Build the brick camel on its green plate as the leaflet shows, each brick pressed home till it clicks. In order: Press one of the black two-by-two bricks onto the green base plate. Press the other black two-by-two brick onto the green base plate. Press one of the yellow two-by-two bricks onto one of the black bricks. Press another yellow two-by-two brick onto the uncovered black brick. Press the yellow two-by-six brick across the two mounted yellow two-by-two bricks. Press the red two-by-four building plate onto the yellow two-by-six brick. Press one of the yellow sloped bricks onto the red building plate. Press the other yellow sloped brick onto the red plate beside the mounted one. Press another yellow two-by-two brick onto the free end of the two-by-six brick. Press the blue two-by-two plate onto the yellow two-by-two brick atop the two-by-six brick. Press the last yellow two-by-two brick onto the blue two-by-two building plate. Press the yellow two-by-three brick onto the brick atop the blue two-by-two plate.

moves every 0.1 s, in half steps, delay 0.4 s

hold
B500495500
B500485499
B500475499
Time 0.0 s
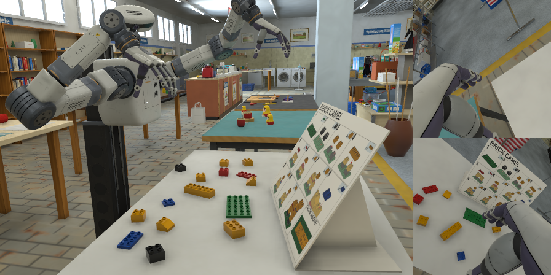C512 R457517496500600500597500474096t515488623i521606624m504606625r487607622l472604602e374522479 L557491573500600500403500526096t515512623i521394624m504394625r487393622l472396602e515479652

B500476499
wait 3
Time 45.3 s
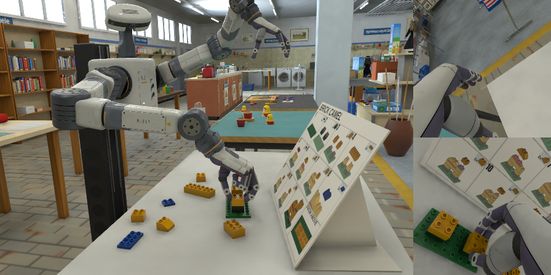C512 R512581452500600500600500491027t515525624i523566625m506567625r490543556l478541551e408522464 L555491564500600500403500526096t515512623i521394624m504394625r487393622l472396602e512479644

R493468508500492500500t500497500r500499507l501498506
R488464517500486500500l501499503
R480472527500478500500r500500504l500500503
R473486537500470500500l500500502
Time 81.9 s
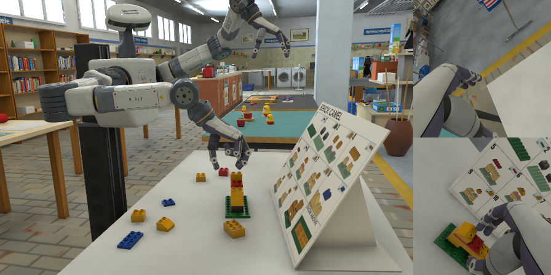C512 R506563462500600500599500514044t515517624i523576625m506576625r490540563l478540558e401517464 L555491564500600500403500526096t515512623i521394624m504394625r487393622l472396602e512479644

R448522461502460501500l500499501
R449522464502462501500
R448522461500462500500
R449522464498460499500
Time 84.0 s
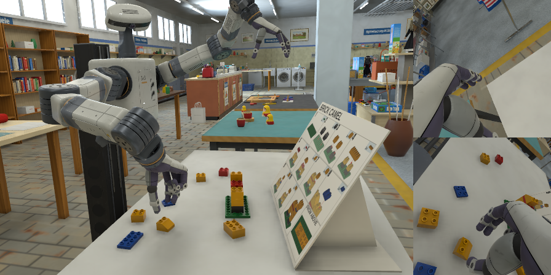C512 R467576435500600501543499590044t515517624i523576625m506576625r490540566l478539560e401518464 L555491564500600500403500526096t515512623i521394624m504394625r487393622l472396602e512479644

R498550499
R500536500i500495500m500496500
R502520501t499504500i500495500m500496500
R500510500i500495500m500496500
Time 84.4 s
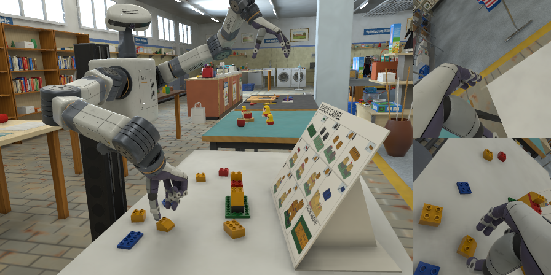C512 R467582435500600500543500590044t515517624i523576625m506576625r490540566l478539560e402520464 L555491564500600500403500526096t515512623i521394624m504394625r487393622l472396602e512479644

Rt500504500i500495500m500496500
Rt500499500i501500500m500496500
R500500500i500501500m500496500
Rt501508498i500495499m500498499l501500499
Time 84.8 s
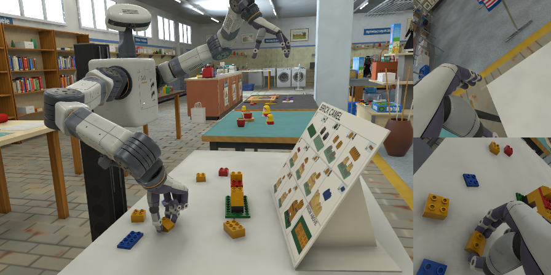C512 R467589435500600500542500591032t515523624i523569625m506570625r490540566l478539560e403522464 L555491564500600500403500526096t515512623i521394624m504394625r487393622l472396602e512479644

R500494500t502524494i499488497m500493497r500500497l501500498
R502486501500502500500t503535488i498483495m500487494l501500497
R511474506500510500500t504536486i497482494m499484493r500500497
R523466514500518500500i497480493m499483493r500500497l501500497
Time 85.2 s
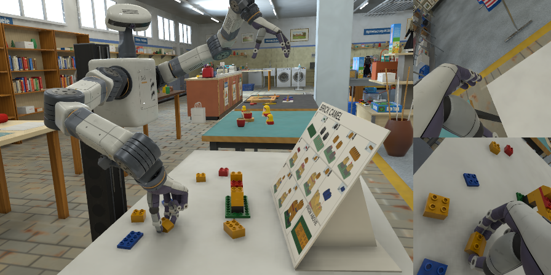C512 R467589435500600500542500591030t515522624i524568626m506567625r490540566l478539560e403522464 L555491564500600500403500526096t515512623i521394624m504394625r487393622l472396602e512479644

R535462520500526500500r500500497
R545464523500534500500r500500497l500500498
R552468528500538500500r500500497l500500498
R554470529500538500500
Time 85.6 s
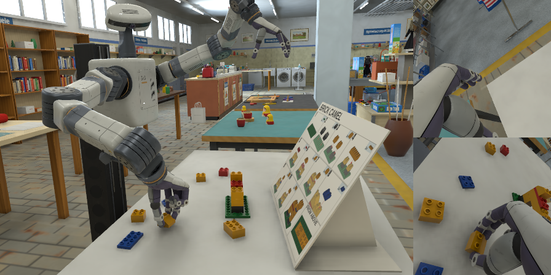C512 R468585436500600500546500589026t515526624i524566625m506567625r490540563l479539557e402521464 L555491564500600500403500526096t515512623i521394624m504394625r487393622l472396602e512479644

R552470528501538498500r500501498l500501498
R552470528501540498500
R551470530500540500500
R551470530500540500500r499501499l500501499
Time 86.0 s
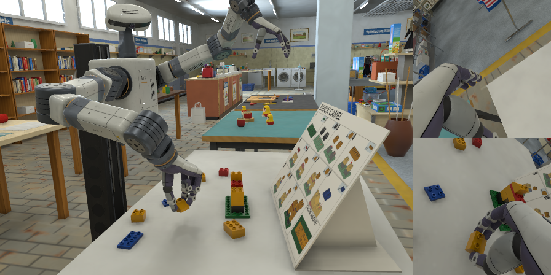C512 R477578441499600499566501575026t515526624i524566625m506567625r490540559l479539554e398518464 L555491564500600500403500526096t515512623i521394624m504394625r487393622l472396602e512479644

R552470528501540498500
R554470529501540498500
R554470529500540500500r500501499l500501499
R551470530500540500500
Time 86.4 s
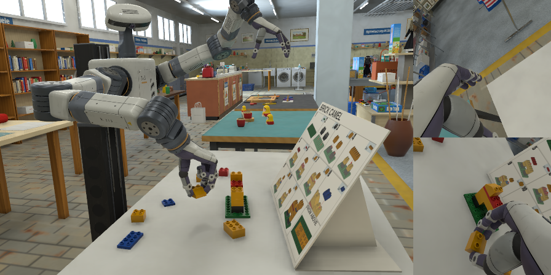C512 R488572447499600500584501555026t515526624i524566625m506567625r491541558l479540552e397516464 L555491564500600500403500526096t515512623i521394624m504394625r487393622l472396602e512479644

R551472530500540500500
R552476528500538500500
R548484527502536501500e532502498
R543494523502532501500e530502499
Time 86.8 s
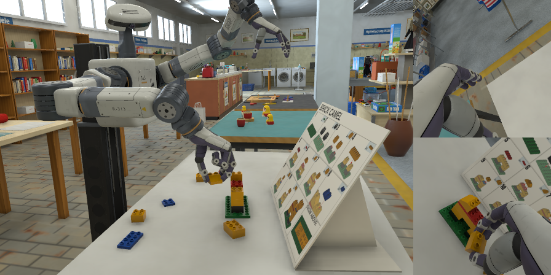C512 R499566452500600500596501529026t515526624i524566625m506567625r490542556l478542551e398516464 L555491564500600500403500526096t515512623i521394624m504394625r487393622l472396602e512479644

R530506516501524498500e519504500
R520520511501516498500e513504500
R507528504e506504500
R503530503
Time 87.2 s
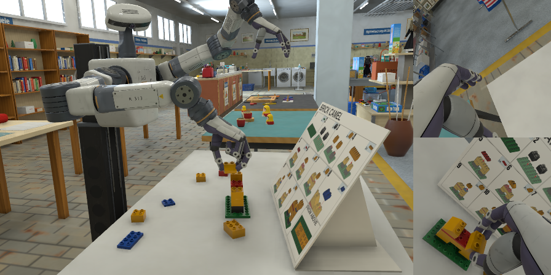C512 R509562458499600500600501503026t515526624i524566625m506567625r490542556l478542551e403517464 L555491564500600500403500526096t515512623i521394624m504394625r487393622l472396602e512478644

R500524500
R500516500
hold
hold
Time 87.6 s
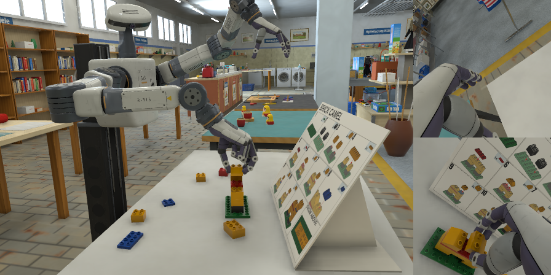C512 R512566460500600501600500493026t515526624i524566625m506567625r490542556l478542551e406518464 L555491564500600500403500526096t515512623i521394624m504394625r487393622l472396602e512479644

R500500500
hold
hold
R500504500497504501500
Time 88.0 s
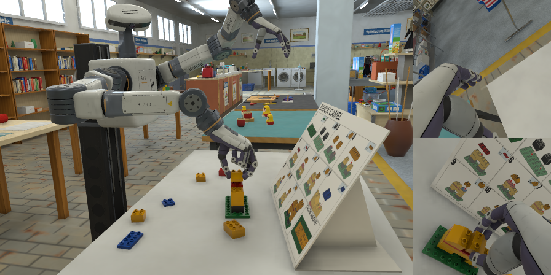C512 R512569460500600501600500493026t515526624i524566625m506567625r490542556l478542551e406519464 L555491564500600500403500526096t515512623i521394624m504394625r487393622l472396602e512479644

R500508500499506502500t506535486r500501499
R499510502500504500500
R500508500
R501504503
R503502503
R501502504
R497502501
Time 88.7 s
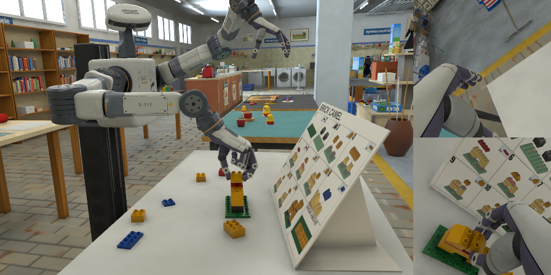C512 R512570460500600500600500491026t516526624i524566625m506567625r490543556l478542551e406519464 L555491564500600500403500526096t515512623i521394624m504394625r487393622l472396602e512479644

R496500499
R499502496
R501506498
R502510501
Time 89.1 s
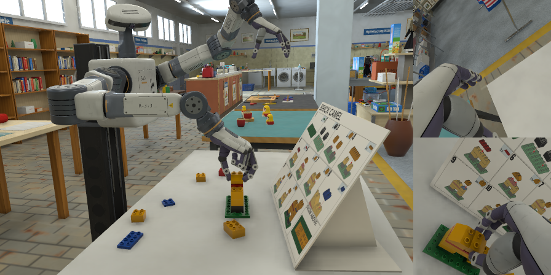C512 R513570460500600500600500491026t516526624i524566625m506566625r490543555l478542551e406519464 L555491564500600500403500526096t515512623i521394624m504394625r487393622l472396602e512479644

R499516502
R500522500t503535486
R500526500
R500526500
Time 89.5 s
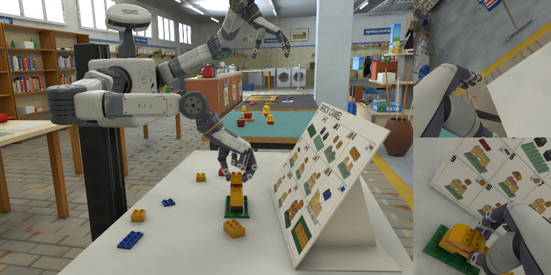C512 R512571460500600500600500491026t516526624i524566625m506566625r490543555l478542551e406519464 L555491564500600500403500526096t515512623i521394624m504394625r487393622l472396602e512479644

R500526500
hold
hold
R500522500
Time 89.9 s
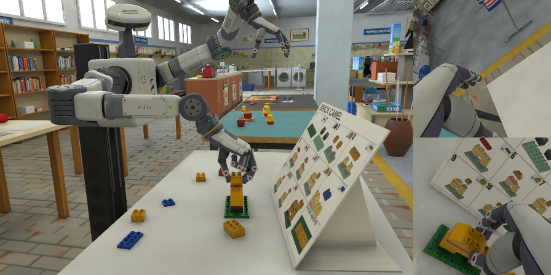C512 R512572460501600500600499491025t516526624i524566625m506566625r490543555l478542551e406519464 L555491564500600500403500526096t515512623i521394624m504394625r487393622l472396602e512479644

R500520500
R500514500
R500506500t502528491i498486496m499488496
R500504500t501510498i499495499m500496499
R500502500t500499500i500501500m500501500
R500500500t500497500i500503500m500503500
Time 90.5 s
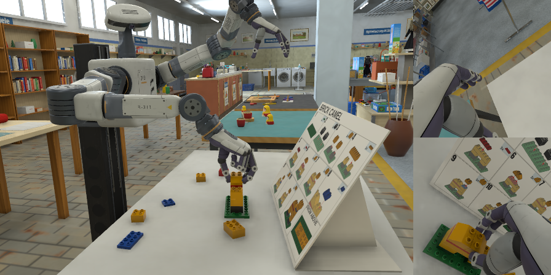C512 R512572460501600500600499490025t516526624i524566625m506566624r490543555l478542551e406519464 L554491565500600500403500526096t515512623i521394624m504394625r487393622l472396602e512479644

R500498500t500496500i500505500m500505500
R499488502t500491500i500510500m500510500r500498504l500498504
R498474506t500493500i500507500m500507500r500499503l500499503
R492462518t500497500r500498506l501498506
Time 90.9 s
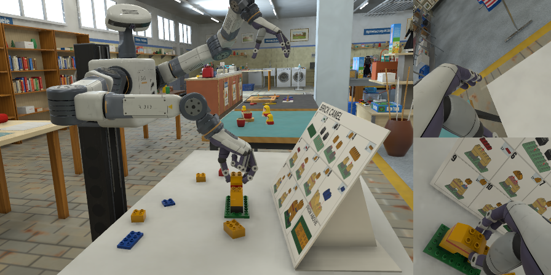C512 R512571460500600500600500491028t516524624i524567626m506567625r490543555l478542551e406519464 L555491564500600500403500526096t515512623i521394624m504394625r487393622l472396602e512479644

R485458537497498501500r500499504l501500503
R473470563497496501500l500500503
R464488583500494500500r500500502l500500502
R458506594502494501500r500500502
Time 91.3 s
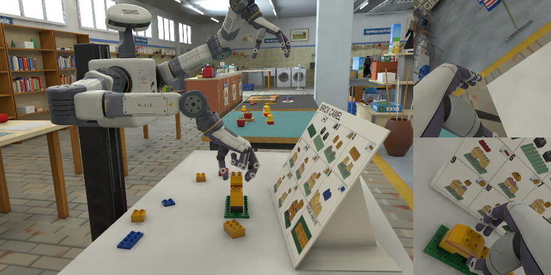C512 R512569461500600500600500491045t515517624i524576626m506576625r490541558l478540553e406519464 L555491564500600500403500526096t515512623i521394624m504394625r487393622l472396602e512479644

R457516597500494500500r500500502
R456526599500494500500r500500502l500500501
R456532599502494501500r500500502
R458534595502494501500
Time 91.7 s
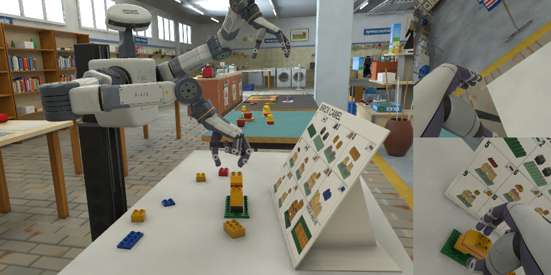C512 R507563472500600499600500493045t515517624i524577626m506577625r490540563l478540557e401516464 L555491564500600500403500526096t515512623i521394624m504394625r487393622l472396602e512479644

R458534595502492501500l501499501
R458532594
R463530585500494500500
R472524564
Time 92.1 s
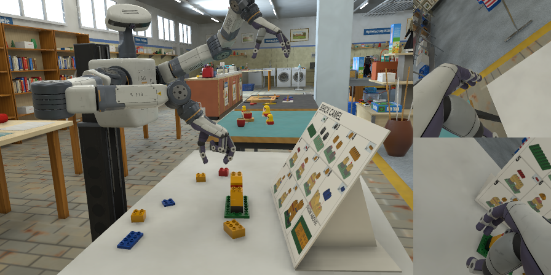C512 R499567492500600499600500497045t515517624i524577626m506577625r490540565l478540559e396516464 L555491564500600500403500526096t515512623i521394624m504394625r487393622l472396602e512479644

R482516540500496500500
R491508520
hold
hold
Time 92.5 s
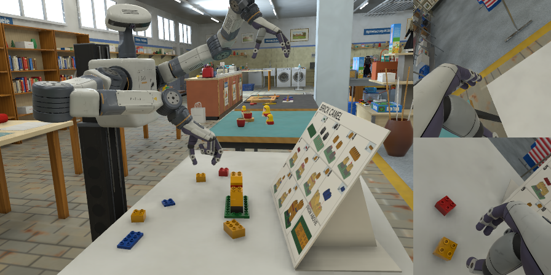C512 R490574511500600499600500501045t515517624i524577626m506577625r490540566l479539560e397517464 L555491564500600500403500526096t515512623i521394624m504394625r487393622l472396602e512479644

hold
R500510500
R498524499502500501500
R498540499
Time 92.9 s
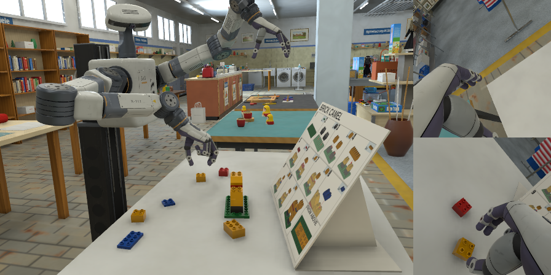C512 R488576517500600499600500503045t515517624i524577626m506577625r490540566l479539560e398519464 L555491564500600500403500526096t515512623i521394624m504394625r487393622l472396602e512479644

R498548499t500505500i500494500m500495500
R500544500
R500532500t500505500i500494500m500496500
R500518500t500504500i500494500m500496500
R500506500t499504500i500494500m500496500
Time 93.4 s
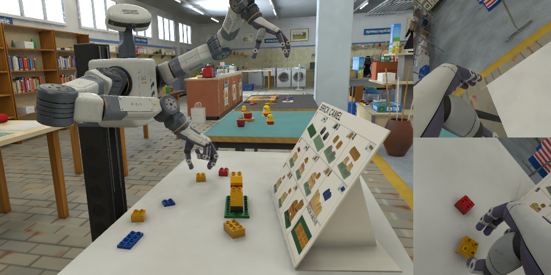C512 R488580517500600500600500503045t515517624i524577626m506577625r490540566l479539560e398520464 L555491564500600500403500526096t515512623i521394624m504394625r487393622l472396602e512479644

Rt499504500i500494500m500496500
Rt500499500i500499500m500496501
Rm500495500
Rt501515497i499491498m500495498r500500499l500500499
